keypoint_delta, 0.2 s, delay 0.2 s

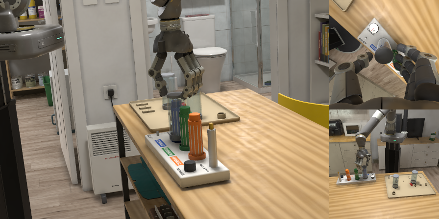R 8 346 1571, 2 100 0, 86 -2 -51, 63, tips 0 -44 176, 30 42 178, 0 42 178, -30 42 178. Base. Camera 534, -2 25 97, 100 7 0

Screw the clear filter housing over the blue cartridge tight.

R500499497488501433510501575t500499500i500500500m500500500r500500500 B500500500
